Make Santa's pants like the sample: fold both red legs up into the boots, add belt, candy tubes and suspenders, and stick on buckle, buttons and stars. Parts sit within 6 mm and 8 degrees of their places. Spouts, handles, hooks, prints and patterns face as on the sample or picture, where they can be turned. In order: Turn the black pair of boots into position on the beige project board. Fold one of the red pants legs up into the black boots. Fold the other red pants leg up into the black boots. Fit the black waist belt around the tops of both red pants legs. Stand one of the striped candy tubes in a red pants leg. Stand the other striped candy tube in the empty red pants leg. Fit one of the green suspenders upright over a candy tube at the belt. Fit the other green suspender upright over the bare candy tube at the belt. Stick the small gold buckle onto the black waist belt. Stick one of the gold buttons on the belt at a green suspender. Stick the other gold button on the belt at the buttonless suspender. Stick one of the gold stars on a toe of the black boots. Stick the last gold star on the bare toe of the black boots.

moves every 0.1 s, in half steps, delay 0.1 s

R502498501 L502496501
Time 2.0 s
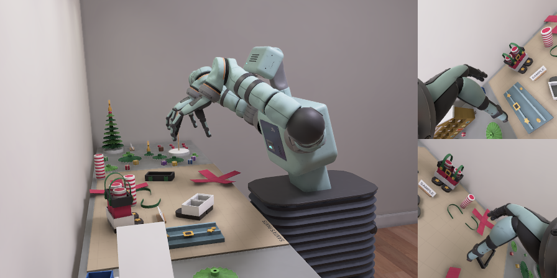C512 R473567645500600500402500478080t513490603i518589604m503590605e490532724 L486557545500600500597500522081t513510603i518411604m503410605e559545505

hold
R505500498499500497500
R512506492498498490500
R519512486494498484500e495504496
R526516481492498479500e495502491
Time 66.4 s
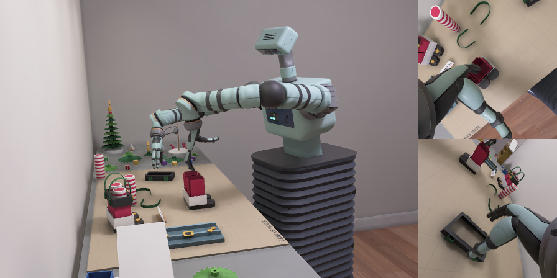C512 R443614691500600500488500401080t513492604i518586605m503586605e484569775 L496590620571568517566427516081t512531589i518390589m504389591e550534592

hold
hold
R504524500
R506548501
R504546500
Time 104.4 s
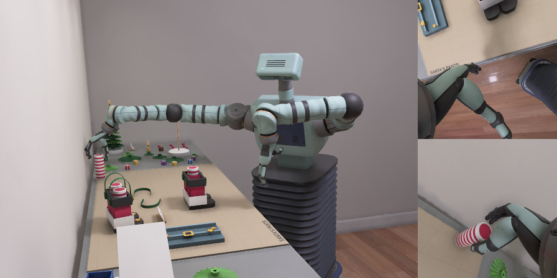C512 R376606699500600501400500493060t513503604i518576605m503576605e457567748 L554600606552568551548427548081t512531589i518390589m504389591e617547603

hold
hold
Rt500504500i500498500m500497500
Rt500506500i500496500m500495500
Rt500506500i500496500
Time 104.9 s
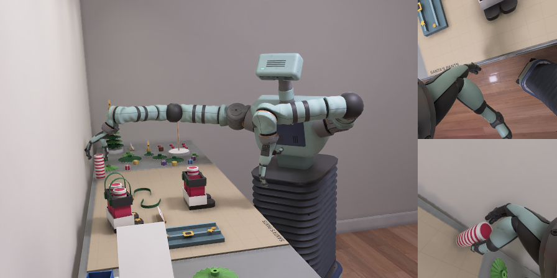C512 R376606699500600500400500493057t513505604i518575605m503574605e457567748 L554600606552568551549427548081t512531589i518390589m504389591e617547603

R504496502t500505500i500495500m500495500
Rt500505500i500495500m500495500
Rt500505500i500495500m500495500
Ri500495500m500495500
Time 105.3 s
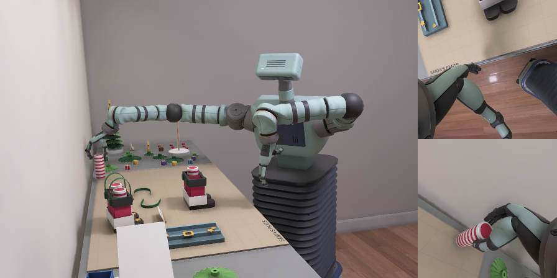C512 R376606699500600500400500493045t513511604i518569605m503568605e457567748 L554600606552568551549427548081t512531589i518390589m504389591e617547603

Rt500504500i500495500m500495500
Rt500504500i500495500m500495500
Ri500495500m500495500
Rt500499500i500495500m500495500
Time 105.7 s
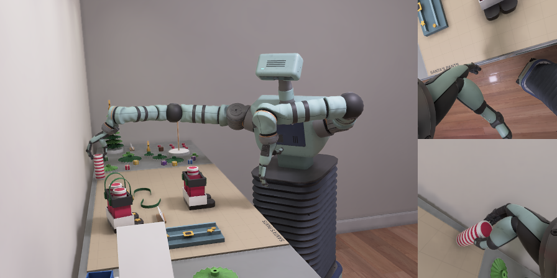C512 R376606699500600501400500493036t513514604i518563606m503562605e457567748 L554600606552568551549427548081t512531589i518390589m504389591e617547603

Rt500503500i500498500m501500500
Rt500509499i499496499m500500499
Rt501516497i499494498m500499499
Ri499493498m500497499
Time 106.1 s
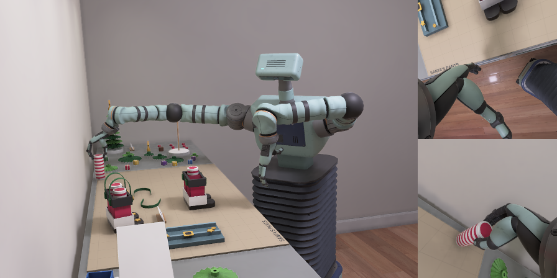C512 R376606699500600500400500493034t513515604i518562605m503562605e457567748 L554600606552568551549427548081t512531589i518390589m504389591e617547603

Rt501514497i500490498m500494499
R504492502
R504478502
R504456502
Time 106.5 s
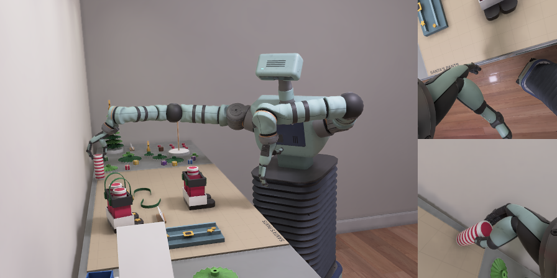C512 R376606699500600501400500493033t513516604i518562605m503562605e457567748 L554600606552568551548427548081t512531589i518390589m504389591e617547603

R504430502
R506416501
R506442501
R504478502
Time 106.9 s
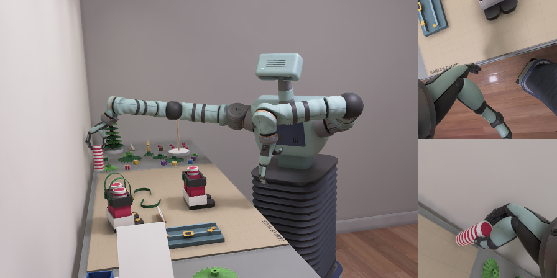C512 R376592699500600500400500493033t513516604i518562605m503562605e457563745 L555600606552568551549427548081t512531589i518390589m504389591e617547603

R502494501
hold
hold
hold
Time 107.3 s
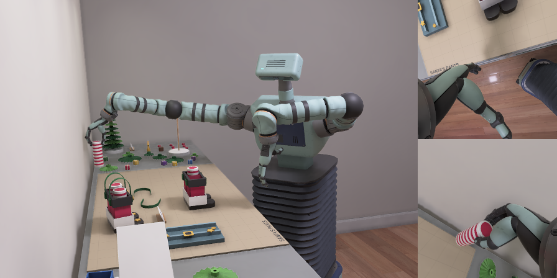C512 R376591699500600501400500493033t513516604i518562605m503562605e457563745 L554600606552568551548427548081t512531589i518390589m504389591e617547603

R534468477 L522486501493506512500
R560442452499498502500 L538476499487514525500
R572428444 L547470496485516530500
R572428444500498500500 L547472496486516529500
